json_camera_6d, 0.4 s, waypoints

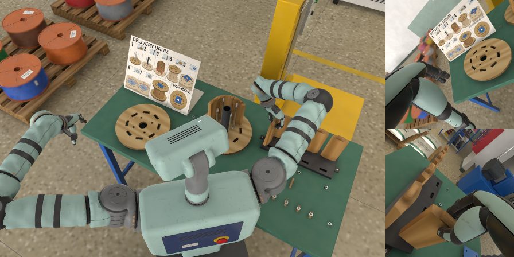R 365 -23 1353, 2 58 81, 74 54 -40, 14, tips 12 26 104, 17 53 105, 3 53 105. L -431 12 1151, 1 57 82, -16 81 -56, 81, tips 13 10 103, 18 -89 104, 3 -90 105. Base. Camera 1289, -1 -57 -82
{"right": {"position": [0.365, -0.023, 1.353], "rotation": [0.675, -0.607, 0.420, 0.738, 0.542, -0.402], "gripper": 0.014, "thumb": [0.012, 0.026, 0.104], "index": [0.017, 0.053, 0.105], "middle": [0.003, 0.053, 0.105]}, "left": {"position": [-0.431, 0.012, 1.151], "rotation": [0.987, 0.122, -0.103, -0.159, 0.811, -0.564], "gripper": 0.081, "thumb": [0.013, 0.010, 0.103], "index": [0.018, -0.089, 0.104], "middle": [0.003, -0.090, 0.105]}, "base": [0.000, 0.000, 0.000]}

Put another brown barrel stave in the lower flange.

{"right": {"position": [0.294, -0.061, 1.381], "rotation": [0.325, -0.777, 0.538, 0.945, 0.259, -0.198], "gripper": 0.001, "thumb": [0.014, 0.043, 0.098], "index": [0.017, 0.041, 0.101], "middle": [0.003, 0.049, 0.103]}, "left": {"position": [-0.431, 0.012, 1.151], "rotation": [0.987, 0.122, -0.103, -0.159, 0.811, -0.563], "gripper": 0.081, "thumb": [0.013, 0.010, 0.103], "index": [0.018, -0.089, 0.104], "middle": [0.003, -0.090, 0.105]}, "base": [0.000, 0.000, 0.000]}
